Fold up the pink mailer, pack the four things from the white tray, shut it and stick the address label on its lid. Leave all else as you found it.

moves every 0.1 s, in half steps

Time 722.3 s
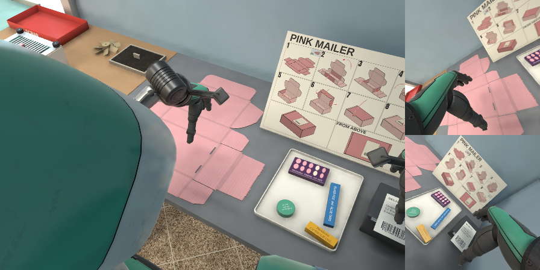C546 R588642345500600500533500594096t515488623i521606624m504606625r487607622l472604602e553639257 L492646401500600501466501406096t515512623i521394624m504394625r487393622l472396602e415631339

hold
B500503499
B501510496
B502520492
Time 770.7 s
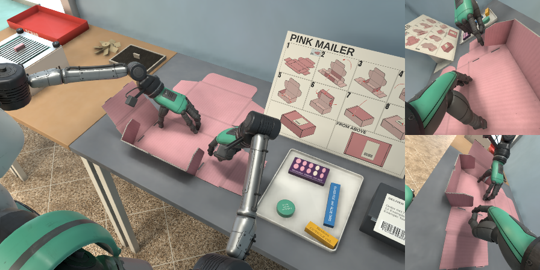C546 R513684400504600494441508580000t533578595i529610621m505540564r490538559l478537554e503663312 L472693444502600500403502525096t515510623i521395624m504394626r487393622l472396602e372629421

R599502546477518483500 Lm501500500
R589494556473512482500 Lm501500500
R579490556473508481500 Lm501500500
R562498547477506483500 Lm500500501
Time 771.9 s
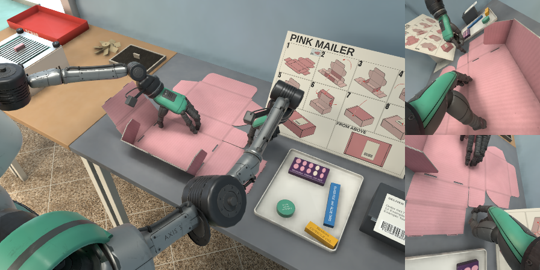C546 R537688413517594470454535581000t533578595i530608622m505540564r490538559l478537554e500639340 L471693443502600501403501525096t515509623i521395624m503392625r487393622l472396602e372629421

Lm501502501
Ri498503499
Lt501497501
Ri498504499
Lt501498500
hold
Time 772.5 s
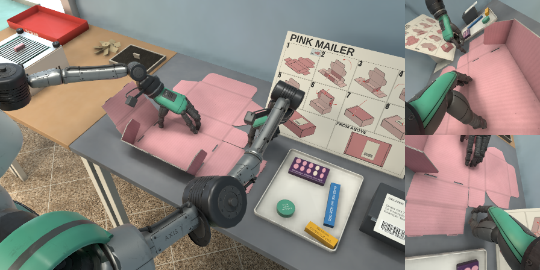C546 R537688413517594470453535581000t533578595i529608622m505540564r490538559l478537554e500639340 L471693443502600501403502525096t515510623i521395624m503393625r487393622l472396602e372629421

Ri498504499
Ri498505498
hold
L500518500t501498501m502502501
R493514503i497506498 L500524500t502497501
R484510507494500497500 L500532500m502502501
R480510510 L498536500
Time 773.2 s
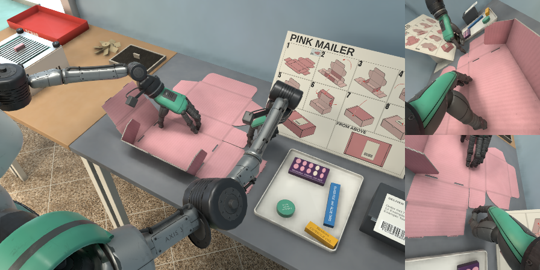C546 R537688413517594470454535581000t533578595i527609622m505540564r490538559l478537554e500640340 L472693444502600501403502525096t515511623i521395624m504394625r487393622l472396602e373629421

R479510512 Lt501496501m501501501
R488518508505500505500i501504498
R494526501520500514500i502506497
R499532496529498518500i503508497
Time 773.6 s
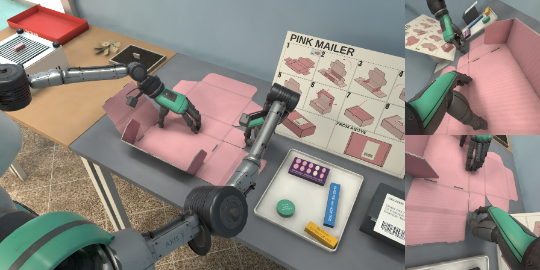C546 R534689414514596476453527584000t533578595i523605623m505540564r490538559l478537554e501645336 L472693444502600501403502525096t516511623i521395624m505394625r487393622l472396602e373629421

R501534494531498518500i505510496 Lm500500502
R500534498529498520500i506510496
R498534500529498520500i507511496
R496532501527498518500i507511496 Lt500496501
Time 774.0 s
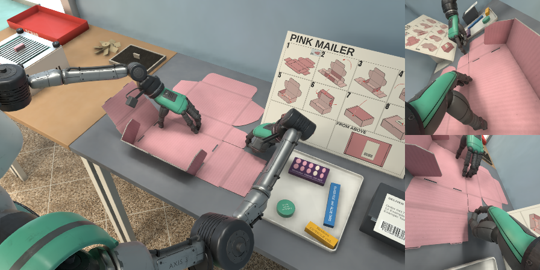C546 R535693413500600501451500587000t533578595i523606622m505540564r490538559l478537554e503654326 L472693444503600501403502525096t516511623i521395624m504395625r487393622l472396602e372630421

R495530503527498518500i508512495
R493524505524498515500i509512495 Lm500499502
R490516508520496512500i509513495
R488504510516496511500i510512495 Lm500498501
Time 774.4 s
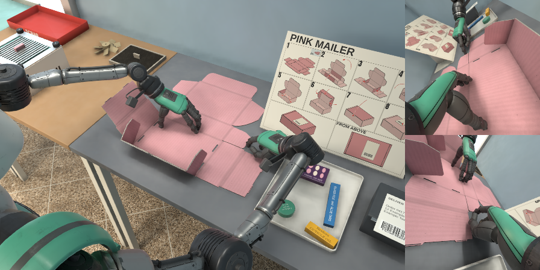C546 R535696413490598520453478586000t533578595i525606623m505540564r490538559l478537554e502660322 L472693443503600501403503525096t516512622i521395624m504395626r487393622l472396602e372630421

R486494511513496509500i510514494
R483486515509496506500i511515492 Lm500497501
R479480516505496505500i512516492
R474476519i513517491 Lm499496501
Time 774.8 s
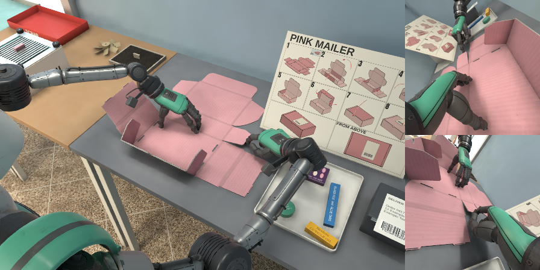C546 R534693414485595527455469584000t533578595i525604623m505540564r490538559l478537554e501661320 L472693443503600501403503525096t516512622i521395624m504395625r487393622l472396602e372630421

R470478519500494500500i513516492
R470490519i513516492
R485496513i506508495 Lm500496501
R484494517494498499500i504505496
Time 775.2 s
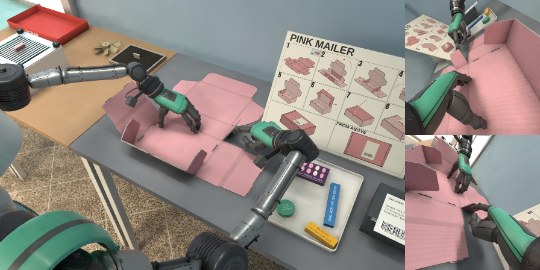C546 R529689417485595527453469583000t533578595i539621615m505540564r490538559l478537554e500662321 L472693444502600501403502525096t516510623i521395624m504394625r487393622l472396602e372629421

R475484522491498496500i501504498
R466476528487500493500i498498501 Lt499497500m499497500
R461480531483500491500
R459484533480500490500i496496503
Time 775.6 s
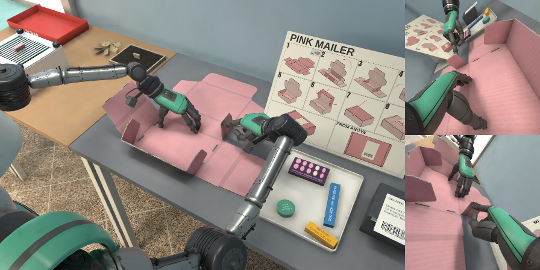C546 R522684421490598519451478585000t533578595i538620616m505540564r490538559l478537554e500660324 L472693444502600501403502525096t515510623i521395624m504394625r487393622l472396602e372629421

R459490533478500488500i495496502
R459496533476500487500i495496502
R463506532478500488500i496496501
R468520528485500493500i497499499 Lt500496501
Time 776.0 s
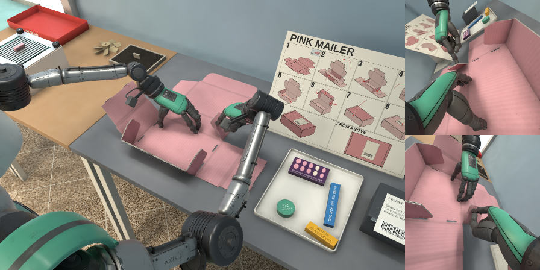C546 R513683426499600503450497587000t533578595i532611622m505540564r490538559l478537554e498656332 L472693444502600501403502525096t515511622i521395624m504393625r487393622l472396602e373629421

R473532523i496496500
R480534519i497501497
R487532514i497501497
R494528509i499501497
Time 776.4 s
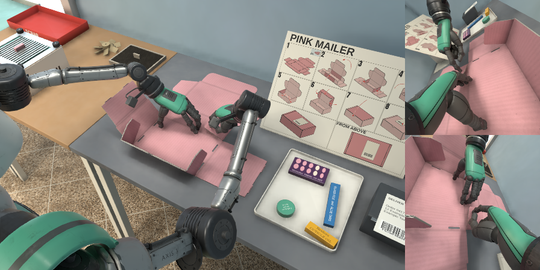C546 R508688429500600500450499587000t533578595i528609620m505540564r490538559l478537554e495657334 L472693443502600501403502525096t515511622i521395624m504394625r487393622l472396602e373629421

R497522507i499501498
R501514506i500500499
R503504505 Lm500496501
R508466502i501500501
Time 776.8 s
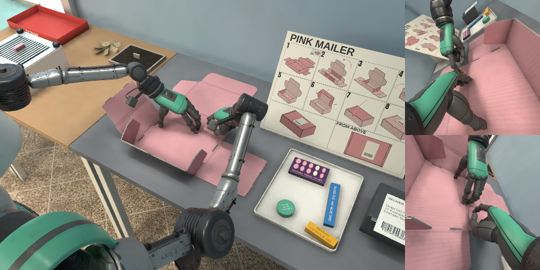C546 R507690430499600500450499587000t533578595i527610618m505540564r490538559l478537554e494658334 L472693444502600501403502525096t515511622i521395624m504394625r487393622l472396602e373629421

R513418498
R525396485498498498500i501498502
R539404467496496497500i501498502 Lt499496501
R560436444494492499500i500497502
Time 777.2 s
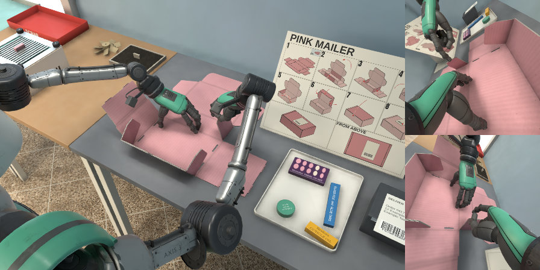C546 R512671426501600500449501586000t533578595i528609620m505540564r490538559l478537554e499651334 L472693444502600501403502525096t516511622i521395624m504394625r487393622l472396602e372629421

R575472427492488498500
R585498419489486496500i500500501 Lm499496501
R587510419485488491500
R588522425478488486500i500502500
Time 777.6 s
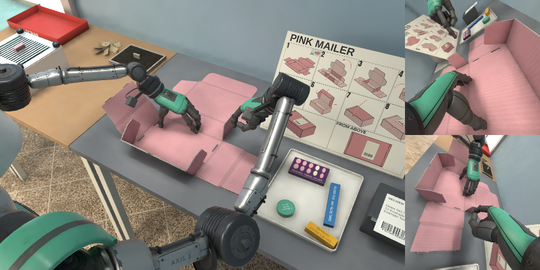C546 R528668408506600494442508581000t533578595i528608622m505540564r490538559l478537554e506648327 L472693444503600501403502525096t515511622i521395624m504394626r487393622l472396602e372629421

R587536431473488481500i500502500
R585548439472488478500
R580556444471488480500
R559558460478492486500
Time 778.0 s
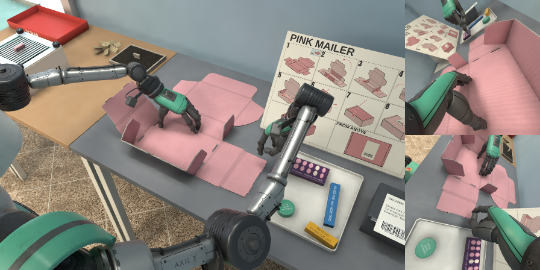C546 R546676394521595476438531572000t533578595i529610622m505540564r490538559l478537554e509643324 L472693443503600501403502525096t515511622i521395624m504394626r487393622l472396602e372629421

R532562480489496492500 Lm499496500
R515554495
R508542502498498500500
R503532505 Lm500495500
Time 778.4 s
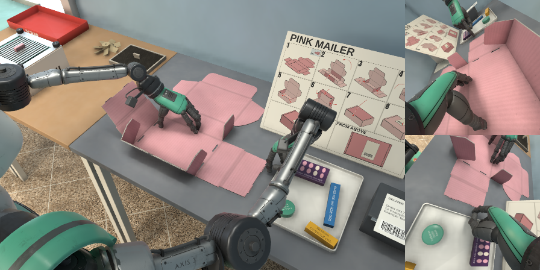C546 R550686390525593472438537569000t533578595i529610622m505540564r490538559l478537554e509645323 L472693443502600501403502525096t515511622i521395624m504394625r487393622l472396602e372629421

R501528506
R501520504
hold
hold
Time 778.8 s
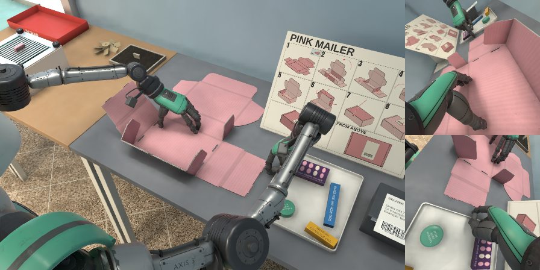C546 R550687390524593474438536570000t533578595i528608622m505540564r490538559l478537554e509646323 L471693443502600501403502525096t515510623i521395624m504393625r487393622l472396602e373629421

Ri501502499 Lm500496500
hold
Ri501503498 Lt500497501
hold
hold
R503516505i501503499 Lt501497501
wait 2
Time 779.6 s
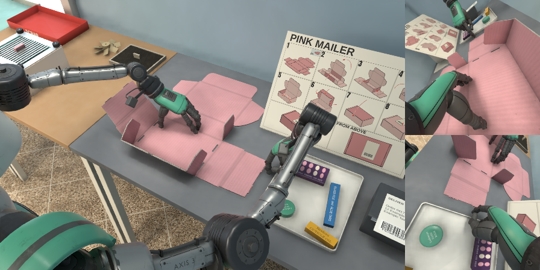C546 R550688390524594474437535570000t533578595i529608621m505540564r490538559l478537554e509646323 L472693443502600501403502525096t515510623i521395624m504393625r487393622l472396602e373629421

R495512513
R489510524
R485508526i500505499 Lt501497500
R486510520498500500500i500505499 Lt501497500m501496501
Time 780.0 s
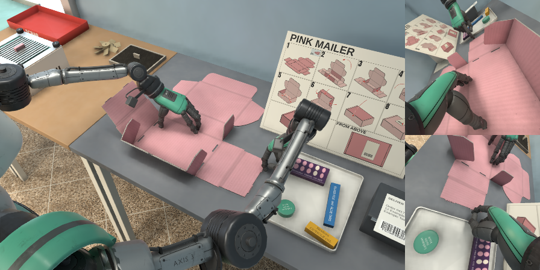C546 R547687393524593473438536569000t533578595i529608622m505540564r490538559l478537554e508646325 L472693444502600501403502525096t515510623i521395624m504393625r487393622l472396602e373629421

R492518509509500508500
R500526502521500518500
R507532497526500525500 Lt500497501m500497501
R509534498526502525500
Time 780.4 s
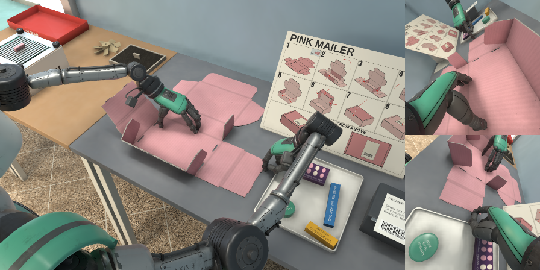C546 R547690393511599488434516574000t533578595i528604624m505540564r490538559l478537554e508648322 L472693444502600501403502525096t515511622i521395624m504394625r487393622l472396602e372629421

R506534501526502525500i502510497
R504534501526500523500
R502534502526500523500i501510496
R499530504522500523500i501511496
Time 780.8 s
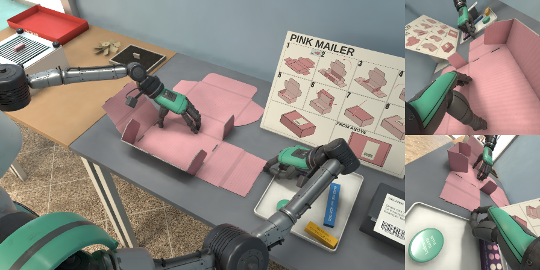C546 R548694393495600506434492575000t533578595i528604624m505540564r490538559l478537554e508651319 L472693443503600501403502525096t515511622i521395624m504394626r487393622l472396602e372630421

R498524508519500518500i502512495 Lm500495500
R496514511517498516500
R494504511514498513500i502513495
R491494513510500510500i503514494
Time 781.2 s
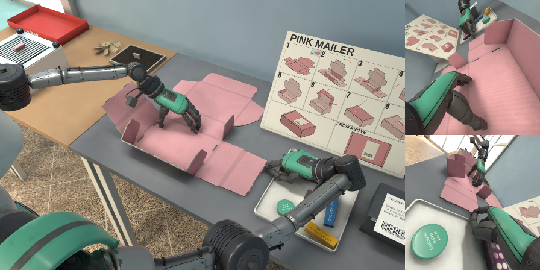C546 R547695393482596521436473572000t533578595i527602625m505540564r490538559l478537554e508650320 L472693444503600501403502525096t516511622i521395624m504394625r487393622l472396602e372630421

R487484516507500507500
R480476521i503518492 Lm499494500
R477472522502500502500i504520492
R475472524i505523491
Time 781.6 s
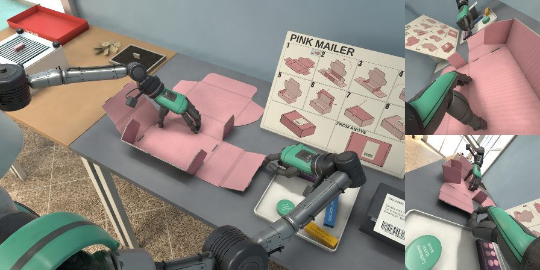C546 R545689394480595524437469571000t533578595i527598625m505540564r490538559l478537554e508652318 L472693443503600501403502525096t515511622i521395624m504394625r487393622l472396602e372630421

R477474522i505525490
R477474524i505526489
R470460527500498502500i503518490e500508492 Lm500493500
R462442529i502512492
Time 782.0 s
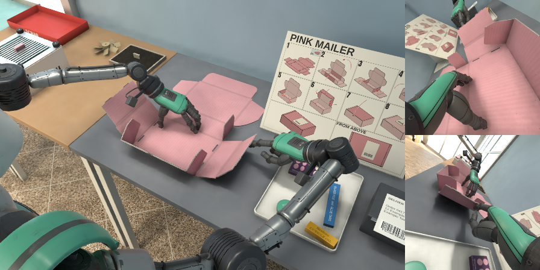C546 R540683398479595524437468571000t533578595i531622615m505540564r490538559l478537554e507654318 L472693444502600501403502525096t516510623i521395624m504393625r487393622l472396602e372629421

R450438535502500502500i501507495
R443442544i500503498
R436452549496500497500i500499501
R431460550491500494500i499497502
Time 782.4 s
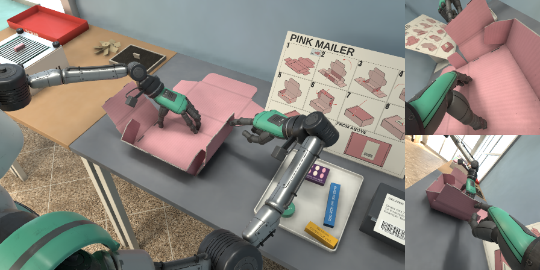C546 R526669407481595523436470571000t533578595i532626613m505540564r490538559l478537554e506656319 L472693444502600501403502525096t515510623i521395624m504393625r487393622l472396602e372630421

R429472551487500491500i499496503
R427484553486500489500i499495503 Lm499495500
R431500552486500487500i499494503
R438516545486500487500i499494503
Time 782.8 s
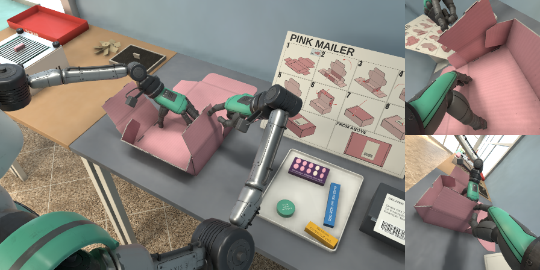C546 R511666416489598513434483573000t533578595i530620616m505540564r490538559l478537554e503655325 L472693444502600501403502525096t515510623i521395624m504393625r487393622l472396602e372630421

R452532536486500487500i499494503
R471538525486500489500i499494503
R501510506i499494503
R528472491496500497500i499495503
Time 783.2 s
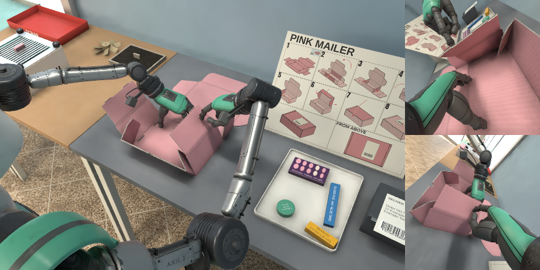C546 R506669419495600506434492574000t533578595i529615619m505540564r490538559l478537554e501655329 L472693444502600501403502525096t515510623i521395624m504393625r487393622l472396602e372630421

R540448483i499495503
R538442483498500500500i499494503
R533438486
R526440491i500498501
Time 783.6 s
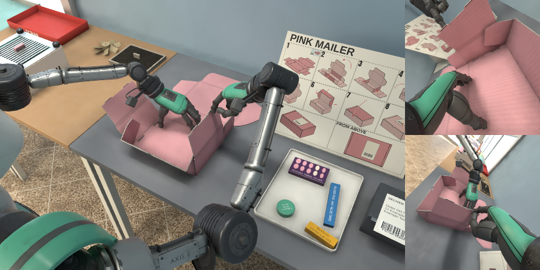C546 R513655414495600506434493574000t533578595i528606623m505540564r490538559l478537554e504649329 L472693444502600501403502525096t515510623i521395624m504393625r487393622l472396602e372630421

R515462497i500498500
Ri500502499
R505504505i500503498
Ri501504498
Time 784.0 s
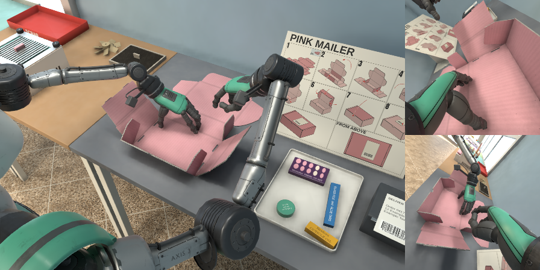C546 R514652414495600505434493574000t533578595i528608622m505540564r490538559l478537554e505646330 L472693444502600501403502525096t515510623i521395624m504394625r487393622l472396602e372630421

hold
R503504505
Lm500495501
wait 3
Lm499495500
hold
hold
L494536497 B502499500
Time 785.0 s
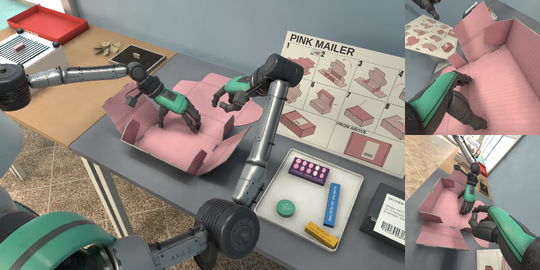C546 R514651414495600505434493574000t533578595i529609621m505540564r490538559l478537554e505646330 L472693444502600501403502525096t515510623i521395624m504394626r487393622l472396602e372630421

L491536492 B504499500
L488536489 B507498499
L484536487 B509498499
L481536482e483500503 B511498499
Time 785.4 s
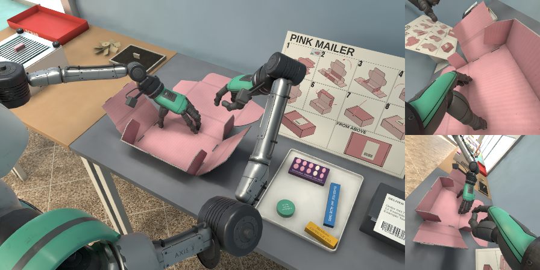C546 R516651415496600506434493574000t533578595i529609621m505540564r490538559l478537554e507646332 L472693443502600501403502525096t515511623i521395624m504394625r487393622l472396602e371629424

L479534480 B513498499
L476534477 B514497499
L474534477497500506500m500494500 B515497499
L474534477 B516497499
